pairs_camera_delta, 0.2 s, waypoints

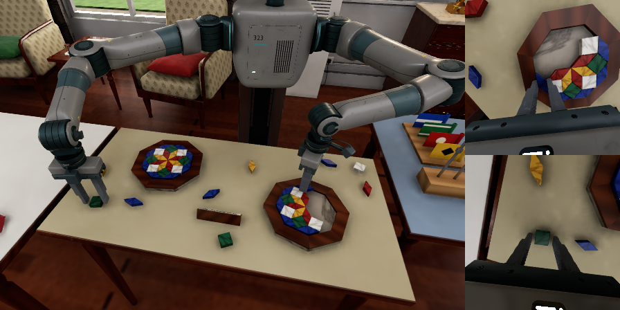R -437 140 829, -1 73 68, 100 -1 2, 51. L 238 98 854, -1 73 68, -50 59 -64, 23. Base. Camera 695, 1 -73 -68

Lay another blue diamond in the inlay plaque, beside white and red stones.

R: position x=-1 y=+0 z=+1 | L: position x=+0 y=+0 z=+1 grip=-22 | base forward=+0 left=+0 turn_left=+0.0
